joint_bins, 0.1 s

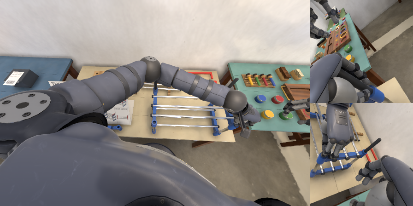R joints 44 79 -41 95 113 -72 -57, 467 -397 345, 0 0 -100, 42 91 0, 36, tips 15 21 124, 24 72 126, 6 72 125, -10 40 66, -21 40 60. L joints 67 -5 -92 86 45 -48 34, 407 -264 247, 4 -15 -99, -38 91 -15, 7, tips 15 -34 124, 24 -55 125, 6 -58 124, -10 -43 56, -22 -42 51. Torso joints 761. Base. Head 25 63. Camera 102 30 752, 41 19 -89, 42 -91 0

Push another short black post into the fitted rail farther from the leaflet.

128 129 128 129 128 128 128 95 128 128 128 128 128 128 128 128 128 128 128 128 128 128 128 131 128 131 131 130 124 129 0 128 131 129 128 126 129 128 126 129 128 128 128 128 128 128 128 128 128 128 128 128
